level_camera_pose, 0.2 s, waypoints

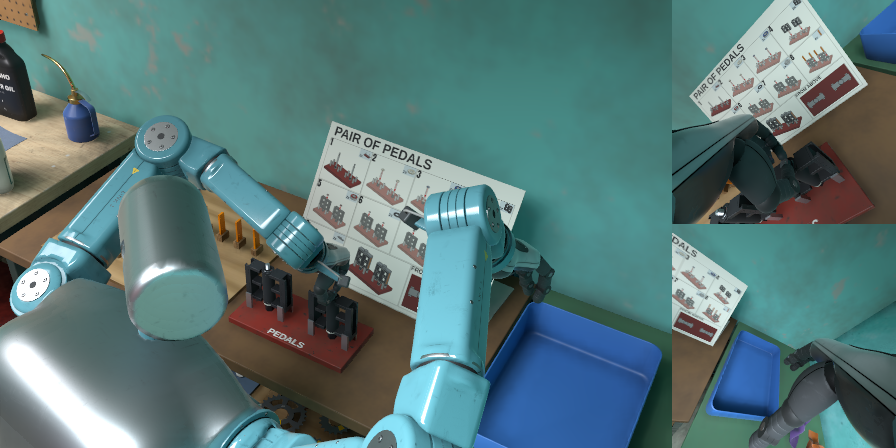R 220 706 756, 0 100 0, 83 0 56, 96, tips 15 -12 123, 21 106 124, 4 106 125. L 4 951 1044, 0 100 0, -43 1 -90, 2, tips 18 -33 106, 18 -57 108, 7 -44 69. Base. Camera 1067, 1 60 80, 100 -1 0
R555676439500600500583500556096t500500500i500500500m500500500 L501738511500600500457501410002t500500500i500500500m500500500 B500500500

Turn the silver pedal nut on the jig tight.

L501738511500600500421500439000t500494497i501507496m500500498
